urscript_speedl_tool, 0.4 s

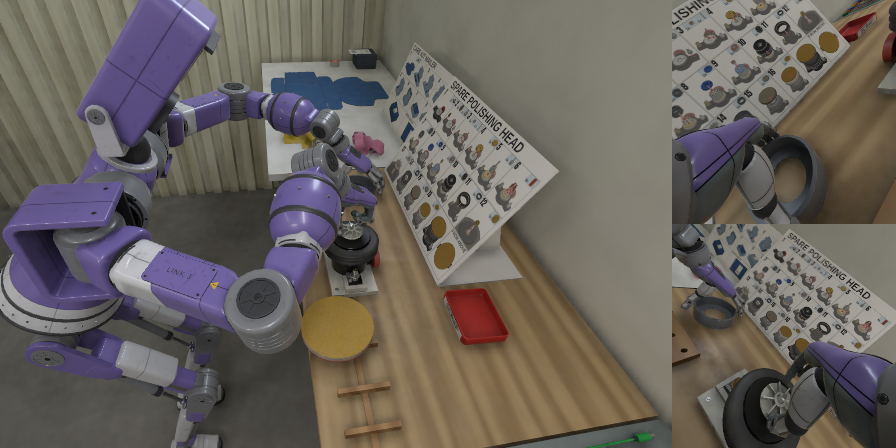R 55 568 664, -1 100 -1, 87 1 50, 32, tips 15 15 124, 15 80 125, 6 43 74, -10 40 65. L 83 679 968, 0 100 0, -98 0 18, 96, tips 15 26 115, 21 -119 116, 4 -120 117, -12 -121 113. Base. Camera 703, 2 65 76, 100 -3 0

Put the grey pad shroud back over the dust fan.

speedl(in_tool([-0.001, -0.001, -0.072, 0.00, 0.00, 0.00]), a=5) # right
rq_move(174) # right
set_thumb([0.000, 0.002, 0.000]) # right
set_index([-0.001, -0.004, 0.000]) # right
set_middle([0.000, 0.000, 0.000]) # right
set_ring([0.000, 0.000, 0.000]) # right
speedl(in_tool([0.000, 0.000, 0.001, 0.00, 0.00, 0.00]), a=5) # left
rq_move(0) # left
set_thumb([0.000, -0.004, 0.001]) # left
set_index([0.000, 0.013, 0.007]) # left
set_middle([0.000, 0.017, 0.011]) # left
set_ring([0.000, 0.017, 0.011]) # left
set_base([0.000, 0.000, 0.000])
